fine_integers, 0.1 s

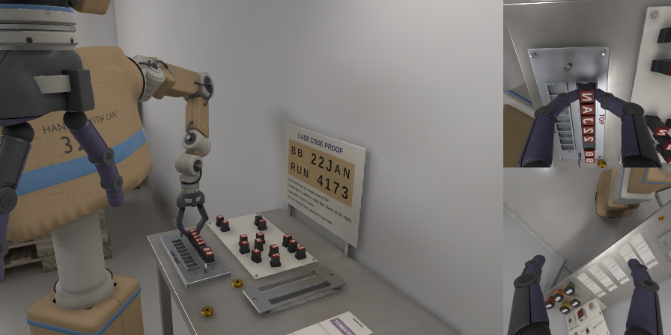R 338 -371 481, 0 0 -100, 0 100 0, 126, tips 0 -74 146, 0 74 147. L 77 424 43, 0 0 -100, 73 68 0, 17, tips 0 17 146, 0 -17 146. Base. Camera 580 -618 630, -26 92 -30, 96 28 0
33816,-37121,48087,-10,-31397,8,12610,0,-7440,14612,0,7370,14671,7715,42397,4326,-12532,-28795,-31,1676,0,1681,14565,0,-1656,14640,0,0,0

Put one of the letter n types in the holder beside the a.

33810,-37120,48086,-10,-31385,1,12610,0,-7436,14613,0,7360,14675,7728,42344,4303,-12527,-28799,-39,1857,0,1881,14565,0,-1856,14640,5,-4,0
